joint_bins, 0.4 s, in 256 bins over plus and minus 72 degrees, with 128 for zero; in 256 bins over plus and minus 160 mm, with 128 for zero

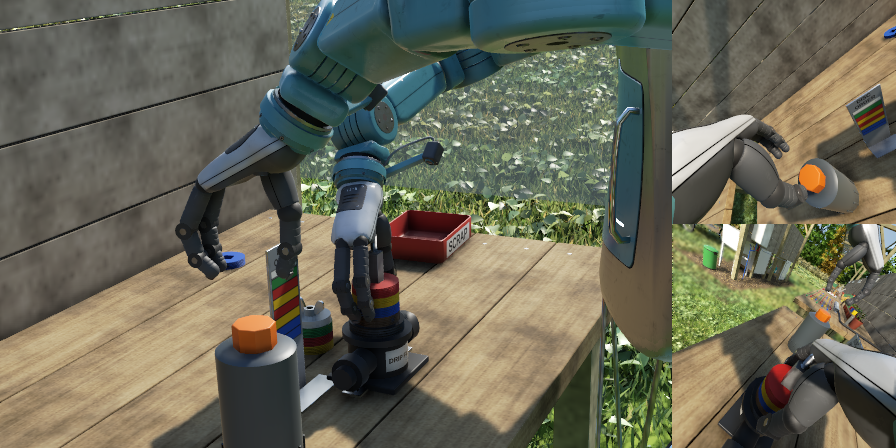R joints 75 31 -92 98 89 -44 -11, 410 -4 96, -20 7 -98, 25 97 2, 69, tips 15 4 124, 21 88 125, 4 89 125. L joints 117 58 -119 122 58 -56 68, 493 232 224, 0 0 -100, -99 14 0, 52, tips 15 -13 124, 21 -80 126, 4 -80 125. Torso joints 321. Base. Camera 262 1017 509, 18 -94 -30, -98 -17 -5

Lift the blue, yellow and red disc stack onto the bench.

128 128 128 128 128 128 128 126 128 138 128 128 117 128 128 118 128 128 128 128 128 128 128 128 138 128 128 128 128 128 128 128 128 128 128 128 128 128
